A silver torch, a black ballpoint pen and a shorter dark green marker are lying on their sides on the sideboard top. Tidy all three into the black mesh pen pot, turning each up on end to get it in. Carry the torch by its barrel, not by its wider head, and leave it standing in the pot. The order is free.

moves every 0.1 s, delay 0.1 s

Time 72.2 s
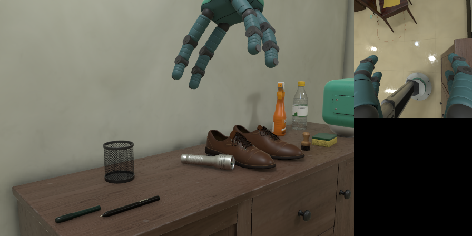C510 R516505376479585452437525573126t518426647i518574647m482574647r482426647e579394408

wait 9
R500500501t500501500i500499500m500499500r500501500
R500503506501498500500t500512500i500488500m500488500r500512500
R500506513502496500500
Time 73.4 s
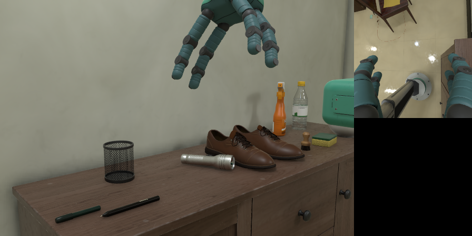C510 R516505376479585452437525573126t518426647i518573647m482573647r482427647e579394408

R499512524503493501500t500510499i500490499m500490499r500510499
R498517535504489501500t500506499i500490499m500490499r500510499
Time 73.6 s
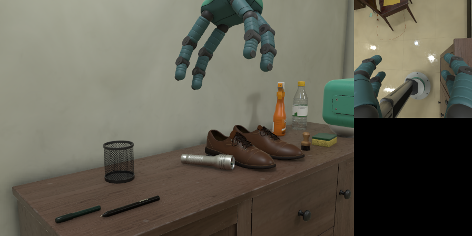C510 R516506378480586453435524572111t518436647i518564647m482564647r482436647e578395409

R498523545505486501500t500506500i500489500m500489500r500511500
R497526552505483501500t500506500i500488500m500488500r500512500
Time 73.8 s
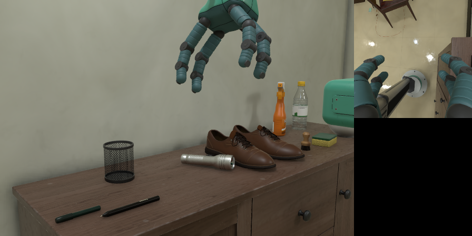C510 R516509384482587454430522568102t518440646i518559647m482559647r482441647e576396411

R498528555504482501500t500506500i500488498m500488498r500512498
R498528557504481502500t500507500i500488494m500488494r500512494
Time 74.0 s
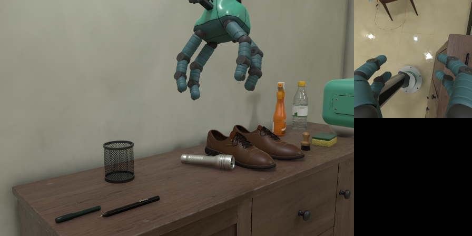C510 R516512391485588455425520563094t518443646i518553647m482553647r482447647e571398416

R498528557503481502500t500508500i500487488m500487488r500513488
R498527556502480503500t500509498i500488486m500488486r500513486
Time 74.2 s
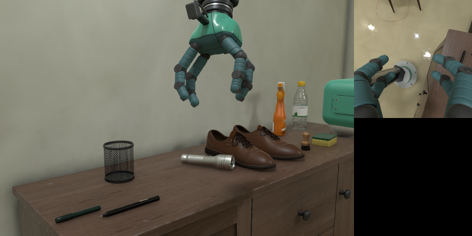C510 R516518402490589455417518554082t518447646i518545645m482545645r482455645e565402422

R498528556502479503500t500509494i500496493m500496493r500504493
R498528555502479504500t500509491i500497495m500497495r500503495
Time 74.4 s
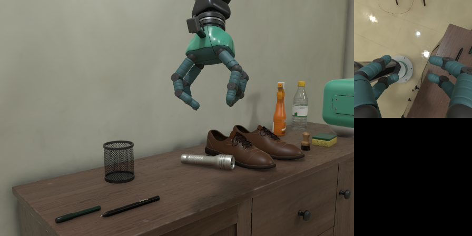C510 R516524415495589455410515540063t518454646i518534635m482534635r482467635e560406429

R498527554502479504500t500511488i500498498m500498498
R498526552501479504500t500511494i500496498m500496498r500504498
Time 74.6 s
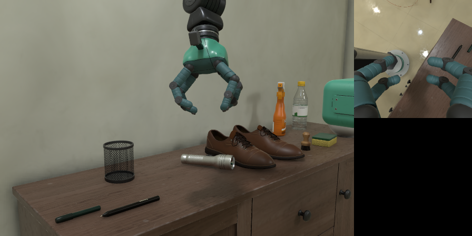C510 R516529426500590456404512526056t518461641i518532632m482532632r482468632e556411436

R498525551502479505500t500511499i500485494m500485494r500515494
R498525549502479505500t500498501i500499500m500499500r500501500
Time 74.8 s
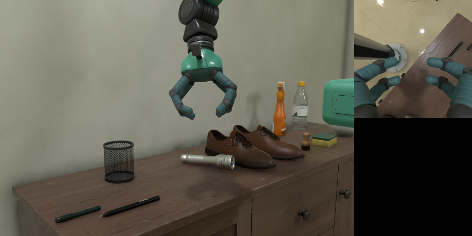C510 R516534436503590457401510513046t518468634i518530631m482530631r482470630e553417443

R499523547502479505500t500498496i500504501m500504501r500496501
R499523547502478505500t500498495
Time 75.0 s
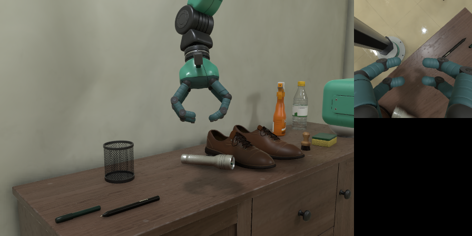C510 R516539446506591458400506499035t518472635i518523628m482523628r482477628e551422449

R498523546502478505500
R498523545502479504500t500501499
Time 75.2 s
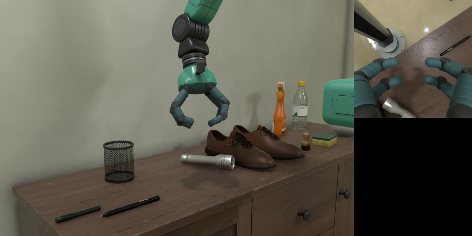C510 R516544455509591460401503484043t518469632i518529630m482529630r482471630e549427454

R498522544502479504500
R499522544502479504500
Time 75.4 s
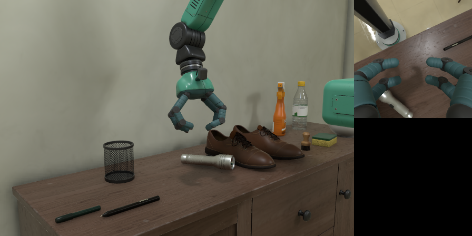C510 R516548464512592463404500471044t518470631i518530630m482530630r482470630e548433458

R499522544502479503500
R499522543503478503500
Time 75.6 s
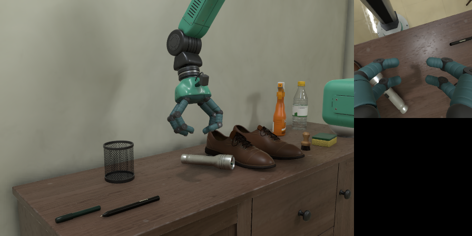C510 R516551470514592465408499460044t518470631i518530630m482530630r482470630e547438463

R498521543503478503500
R498521542503478503500
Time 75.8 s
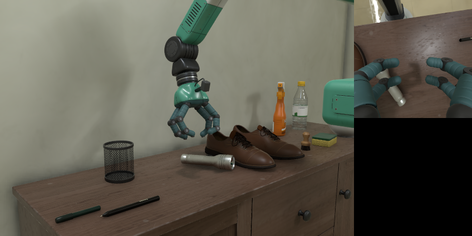C510 R516557481518593469417497445044t518470631i518530630m482530630r482470630e546445467

R498522543503479502500
R498522542503479501500
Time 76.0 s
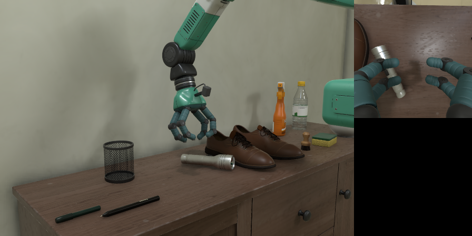C510 R516561490520594473426497433044t518470631i518530630m482530630r482470630e546450470

R499519538504481501500
R499516533503483501500
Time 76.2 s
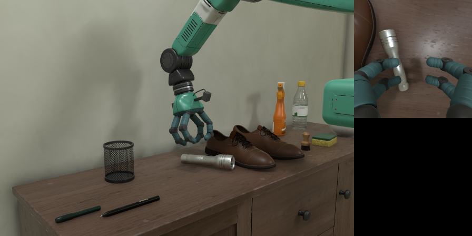C510 R516565498523595478436497423044t518470631i518530630m482530630r482470630e545457473

R499512524503488501500
R499509516502492500500
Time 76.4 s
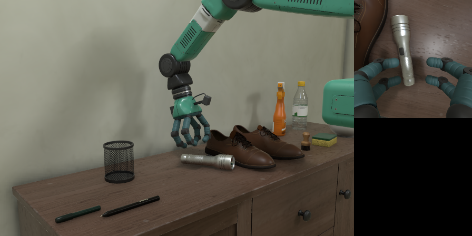C510 R516568505525595482445499416044t518470631i518530630m482530630r482470630e545462475

R500504508
hold
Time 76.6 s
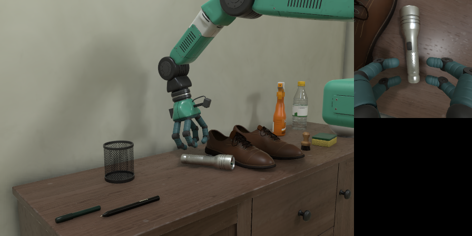C510 R516570508525596485450499413044t518470631i518530630m482530630r482470630e545466475

hold
hold
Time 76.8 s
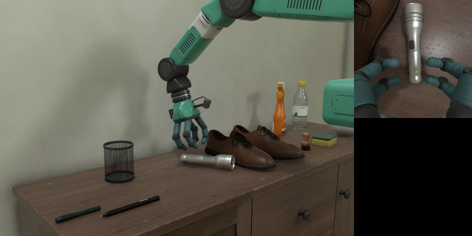C510 R516570509526596486452500412044t518470631i518530630m482530630r482470630e545466476

R499506499500499500500t500501500
R498512498t500505499i500494499m500494499r500506499
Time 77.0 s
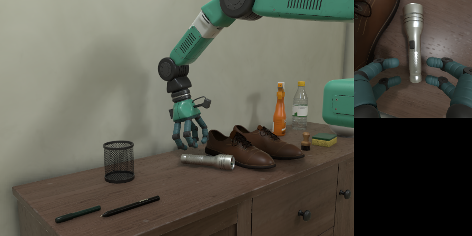C510 R516570509526596486452500413044t518470631i518530630m482530630r482470630e545466476

R498520498500498500500t500503500i500497500m500497500r500503500
R497522499t500505498i500492498m500492498r500508498
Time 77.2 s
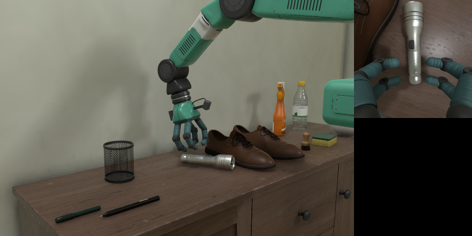C510 R516572509526596486452500412041t518472631i518529630m482529630r482471630e544468476

R499522499t500498500i500500501m500500501r500500501
R499518500t500503499i500494498m500494498r500506498
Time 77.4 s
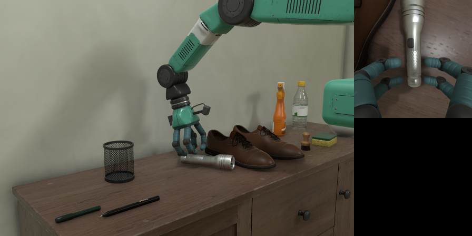C510 R515577508526596486453500412035t518474630i518526630m482526630r482474630e544472476

R500514500t500502501i500497501m500497501r500503501
R500509500t500504501i500496501m500496501r500504501
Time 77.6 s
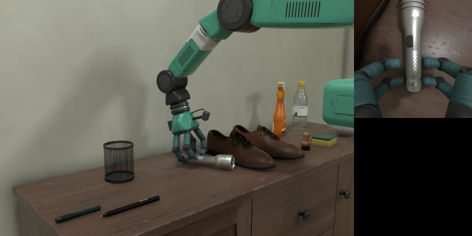C510 R515580508526596486453500412034t518474630i518524630m482524630r482476630e543475476

R500504500t500503501i500497502m500502502r500498502
Rt500504501i500501501
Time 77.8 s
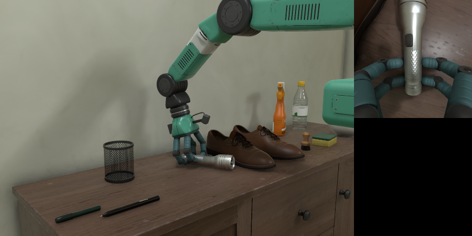C510 R515582508526596486453500412029t518477630i518522630m482522630r482478630e543477476

Rt500501500i500501500r500498500
Rt500506497i500489495m500487495r500513495
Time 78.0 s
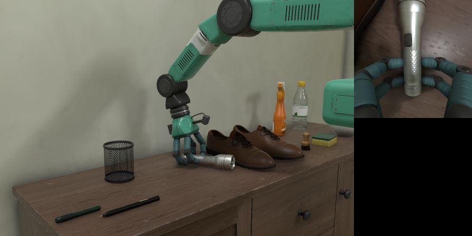C510 R515582508526596486453500412026t518478631i518521631m482523631r482477631e543477476

Rt500512493i500477488m500477488r500523488
Rt500516490i500472482m500473483r500527483
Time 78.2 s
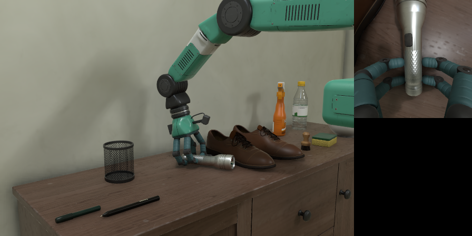C510 R515583508526596486453500412025t518479631i518521630m482521630r482479630e543477476

Ri500474484m500476485r500524485
R500500500m500477486
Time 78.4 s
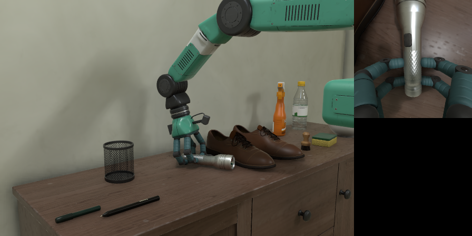C510 R515583508526596486453500412023t518480630i518519629m482518629r482482629e543477476

R499497499501500501500t500514492i500476486m500479488r500521488
R498493498502499502500t500510494i500481490m500485492r500516492
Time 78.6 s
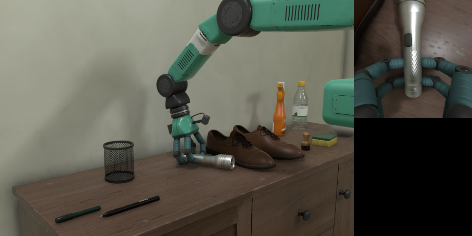C510 R515582508526596486453500412022t518480629i518519629m482518629r482482629e543477476

R495485497505498504500
R492478495507497506500t500511493i500480489m500483491r500517491
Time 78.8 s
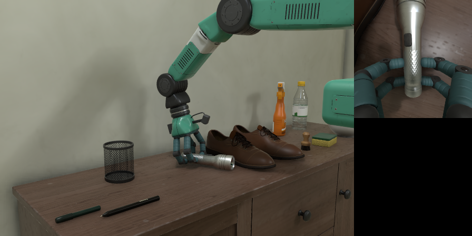C510 R515582508525596488454501411022t518480630i518519630m482518629r482482629e543475476

R487471492509496509500t500513492i500478486m500481489r500520489
R484466490510494512500t500515491i500475484m500478487r500522487
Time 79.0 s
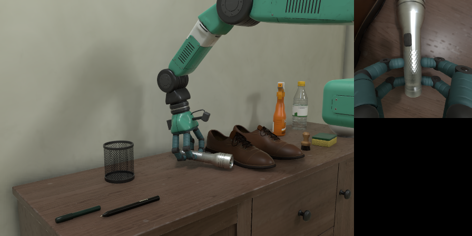C510 R513578508522597492455503411023t518480630i518519630m482518629r482482629e543468474

R481463488511494514500t500516490i500474483r500523486
R480463487512494515500
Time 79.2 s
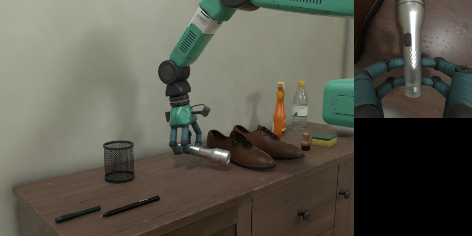C510 R510572506515599500458506409022t518480630i518519630m482518628r482482628e543458471

R479464486511494516500r500523487
R478465486510494517500
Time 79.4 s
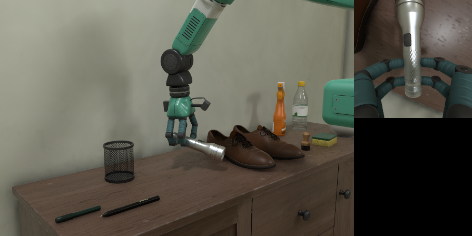C510 R506565504505600508461509408022t518480630i518519630m482518628r482482628e544448466

R478466487510494518500
R478467487509494519500
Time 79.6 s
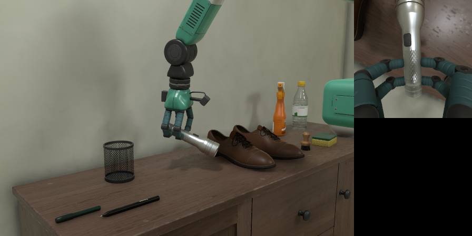C510 R501558502493599515464512408022t518480630i518519630m482518628r482482628e546440462

R478468487508494519500
R478468487507494520500
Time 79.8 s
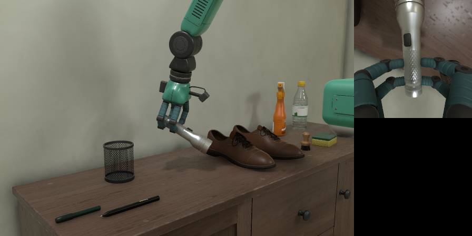C510 R496552499480596522466514407022t518480630i518519630m482518628r482482628e548433458

R477469487507495520500
R477470487506495520500
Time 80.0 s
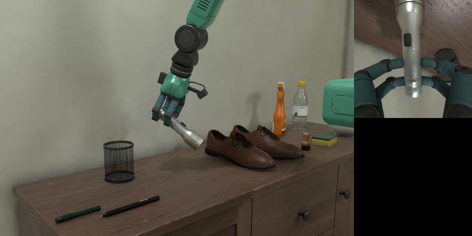C510 R492546497467591525468514406022t518480630i518519630m482518628r482482628e550428455

R477472486505495520500
R476472485504494521500
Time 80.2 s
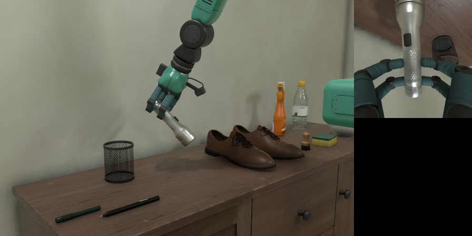C510 R488541496457586528468515406022t518480630i518519630m482518628r482482628e551425453

R476473486503494521500
R474474486502494521500
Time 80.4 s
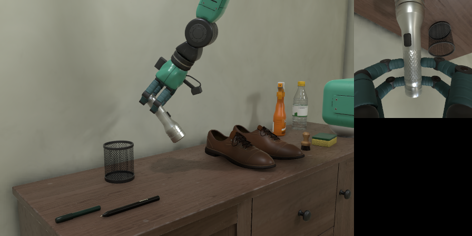C510 R482534492442576529470513406022t518480630i518519630m482518628r482482628e552423451

R474476486502494521500
R473479486502494521500
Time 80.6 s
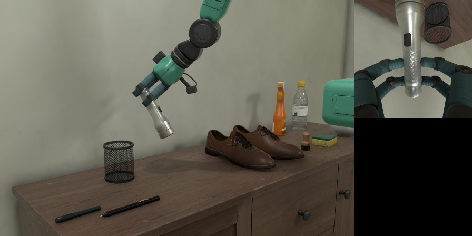C510 R477529490431567528472511405022t518480630i518519630m482518628r482482628e552422451

R473484486501493521500
R472490486500493520500
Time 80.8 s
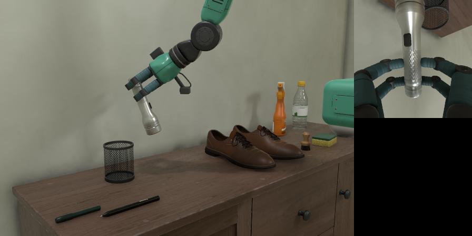C510 R473525488424559527474510404022t518480630i518519630m482518628r482482628e551423451

R475499488498494519500
R479505490498495516500
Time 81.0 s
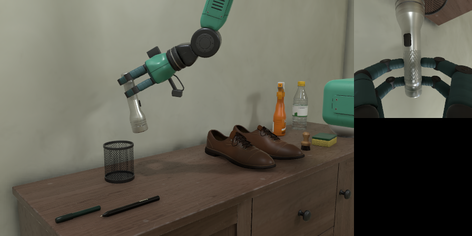C510 R466522484413545523478506403022t518480629i518519630m482518628r482482628e549426452

R486510493498496512500
R491510496499497509500
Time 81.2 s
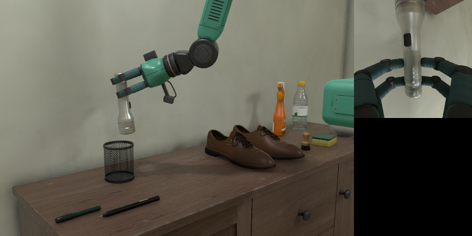C510 R461522482408535519481503402022t518480629i518519630m482518628r482482628e545432453

R496507498499498505500
hold
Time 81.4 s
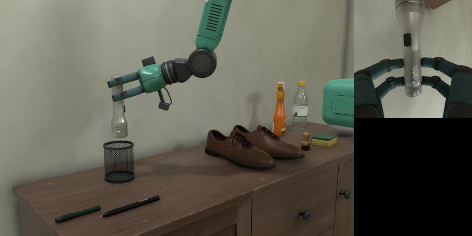C510 R459524481406529517483501402022t518480629i518519630m482518628r482482628e543436455

hold
hold
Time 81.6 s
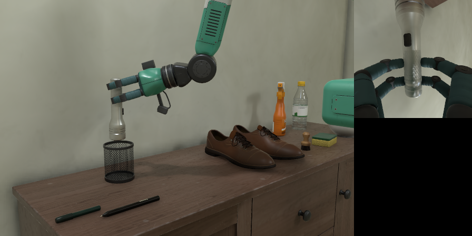C510 R458525481405528516483500401022t518480629i518519630m482518628r482482628e542438456

hold
R500510500
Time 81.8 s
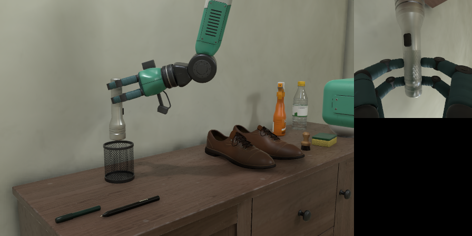C510 R458525481405528516483500401022t518480629i518519630m482518628r482482628e542438456

R500522500500500499500i499474482m499478488r499522488
R500539501
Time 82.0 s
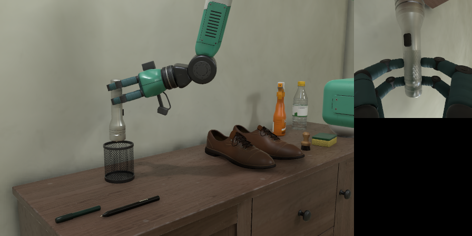C510 R459527481405528516483500401022t518480629i518519630m482518628r482482628e542438456

R499548503
R500551504
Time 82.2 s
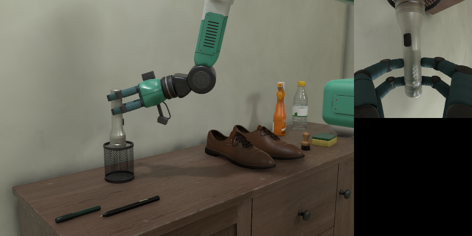C510 R458535481405528516484500401022t518480629i518519629m482518628r482482628e540444457

R499544504
R500531502
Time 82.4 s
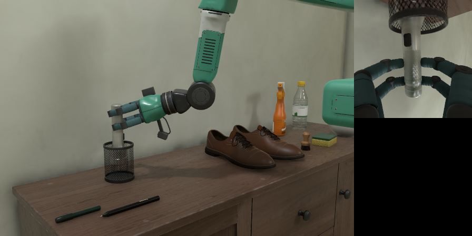C510 R458545482405528516484500401022t518480629i518519629m482518628r482482628e537453460

R500519501
R501508500
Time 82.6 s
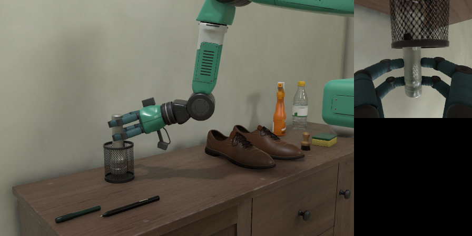C510 R458551482405528516484500401022t518480629i518519629m482518628r482482628e535459461

hold
hold
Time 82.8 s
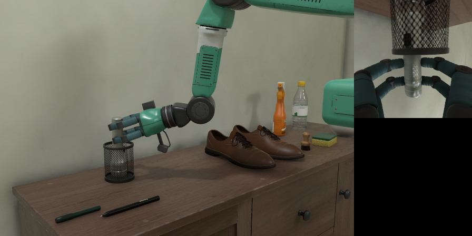C510 R458552483405528516483500401022t518480629i518519629m482518628r482482628e535461461

R500501500t501509495i500485492m500488495r500512495
R500502500t500500499i500499500m500499500r500501500
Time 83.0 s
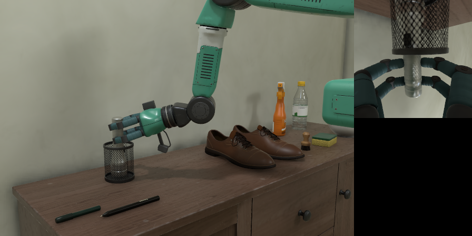C510 R458552483405528516483500401022t518480629i518519629m482518628r482482628e535461461

Rt500498500i500502500m500501500r500499500
Rt500496500i500504500m500503500r500497500
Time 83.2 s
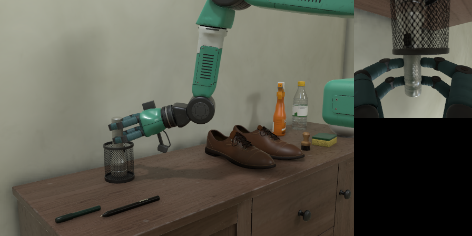C510 R458552483405528516483500401024t518479630i518519630m482519629r482480629e535461461

Rt500491501i500510500m500510500r500491500
Rt500490502i500510501m500512501r500490501
